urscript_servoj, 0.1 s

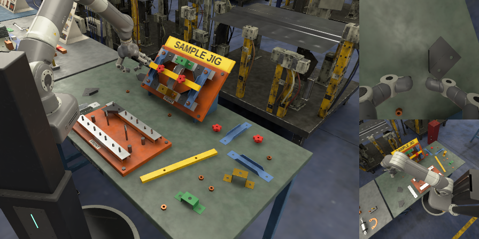R joints 2 53 -15 81 4 47 35, 728 -141 64, 14 -4 -99, 35 -93 9, 20, tips 0 -23 158, 30 125 157, 0 21 160, -30 125 157. Torso joints 839. Base. Camera -686 -563 812, 80 8 -60, 11 -99 1
servoj([0.0330, 0.9165, -0.2578, 1.4148, 0.0754, 0.8166, 0.6106])
rq_move(221)
set_thumb([0.000, -0.023, 0.158])
set_index([0.030, 0.125, 0.157])
set_middle([0.000, 0.021, 0.160])
set_ring([-0.030, 0.125, 0.157])
set_torso([0.839])
set_base([0.000, 0.000, 0.0000])

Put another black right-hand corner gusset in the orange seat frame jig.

servoj([0.1121, 0.9840, -0.2031, 1.3471, 0.0980, 0.7731, 0.5178])
set_base([0.000, 0.000, -0.0003])
